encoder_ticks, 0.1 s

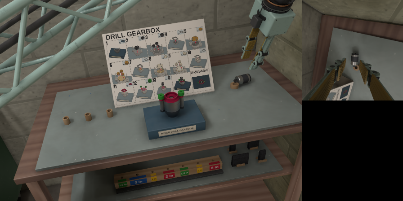R joints 56 68 49 23 58 15, 738 -845 137, 34 9 -94, -93 -12 -34, 52. Torso joints 164. Camera -162 -364 637, 82 -6 -56, -15 -98 -11
2683,2824,2608,2307,2706,2220,52,164

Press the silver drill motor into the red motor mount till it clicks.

2687,2851,2600,2332,2669,2156,52,164
